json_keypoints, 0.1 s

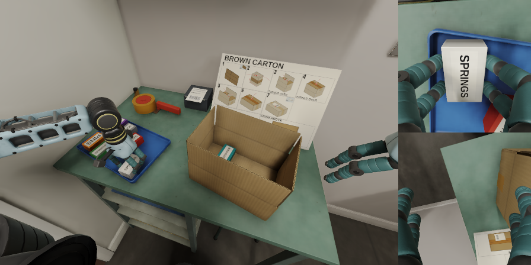R 353 -229 239, 0 0 -100, 23 97 0, 112, tips 18 -66 131, 19 66 131, -19 66 131, -19 -66 131. L 357 348 33, 0 0 -100, 6 100 0, 40, tips 19 28 130, 19 -29 131, -19 -28 131, -19 28 131. Base. Head 18 46. Camera 129 26 513, 66 22 -72, 31 -95 0
{"right": {"points": [353.5, -228.8, 359.1, 338.4, -293.3, 239.3, 368.4, -165.1, 238.9], "thumb": [18.1, -66.3, 131.4], "index": [18.6, 65.9, 131.4], "middle": [-18.6, 66.0, 131.3], "ring": [-18.6, -66.0, 131.4]}, "left": {"points": [357.6, 348.3, 153.0, 359.3, 378.3, 32.9, 355.5, 318.1, 33.0], "thumb": [18.7, 27.9, 130.5], "index": [18.6, -28.6, 131.0], "middle": [-18.6, -28.4, 130.9], "ring": [-18.6, 28.2, 130.7]}, "base": [0.0, 0.0, 0.000], "head": [0.317, 0.795]}

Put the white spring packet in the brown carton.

{"right": {"points": [353.6, -228.8, 359.0, 338.6, -293.3, 239.2, 368.5, -165.0, 238.8], "thumb": [18.2, -66.3, 131.4], "index": [18.6, 65.8, 131.5], "middle": [-18.6, 65.9, 131.3], "ring": [-18.6, -66.0, 131.5]}, "left": {"points": [357.6, 348.3, 171.3, 358.8, 370.9, 51.3, 356.0, 325.6, 51.4], "thumb": [18.7, 17.9, 128.0], "index": [18.6, -12.1, 126.4], "middle": [-18.6, -11.8, 126.2], "ring": [-18.6, 12.4, 126.1]}, "base": [0.1, 0.1, 0.000]}
